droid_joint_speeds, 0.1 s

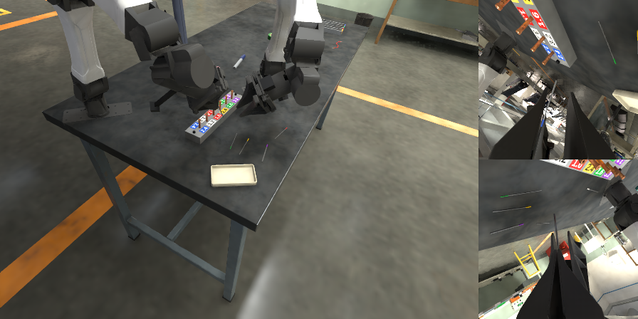R joints 34 14 96 48 40 -33, 307 7 934, -23 78 -59, -92 2 39, 1. L joints 18 8 112 56 32 -52, 293 93 899, -23 -82 -52, 88 6 -47, 24. Camera 832 -151 1317, -63 29 -72, 35 93 8

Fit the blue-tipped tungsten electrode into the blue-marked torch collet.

[0.29, -0.30, 0.06, 0.11, 0.48, 0.26, 1.00, 0.21, -0.44, 0.36, -0.11, 0.46, 0.98, 0.68]
